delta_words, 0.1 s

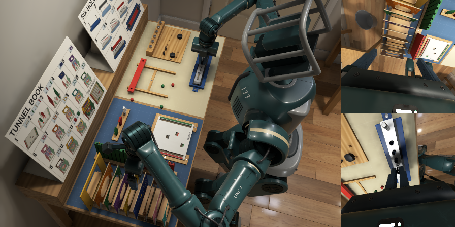R 191 1187 1044, -1 100 -1, 96 0 -27, 9. L -54 983 426, 1 100 0, 26 0 97, 110. Base. Camera 2067, 3 84 54, 100 -4 0

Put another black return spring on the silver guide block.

R down 5 tipaway 0 close 9 L right 0 B500500500
